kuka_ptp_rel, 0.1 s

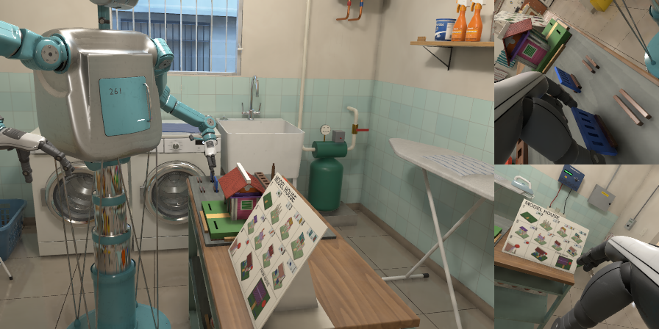R joints 3 112 -51 108 -148 -33 -117, 337 -431 1131, 16 36 -92, 88 38 30, 96, tips 15 -12 123, 21 106 124, 4 106 125. L joints -47 29 42 74 100 -65 -120, 61 542 866, 10 10 -99, -72 69 0, 51, tips 15 -2 125, 15 -92 126, 6 -43 74. Torso joints 497. Base. Camera 1279 -980 1450, -53 80 -27, 83 56 4

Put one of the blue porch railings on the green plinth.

L: PTP_REL {A1 0.22, A2 -0.04, A3 -0.13, A4 -0.35, A5 -0.03, A6 0.03, A7 -0.27}
L: GRIP(45.6)
L: SET_thumb({thumb_x 0.0, thumb_y -2.0, thumb_z 0.0})
L: SET_index({index_x 0.0, index_y 2.1, index_z 0.0})
